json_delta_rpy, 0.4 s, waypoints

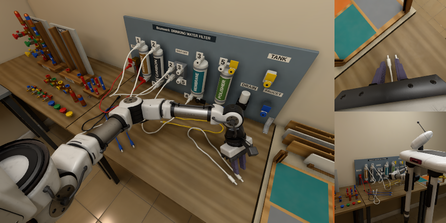R 661 -360 74, -22 -41 -89, -89 45 1, 25. Base. Camera 294 -296 684, 57 39 -72, 54 -84 -4

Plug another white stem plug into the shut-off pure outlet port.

{"arm": {"position": {"x": 11.8, "y": -4.6, "z": -58.6}, "rotation": {"roll": 0.0, "pitch": -0.1, "yaw": -1.0}}}
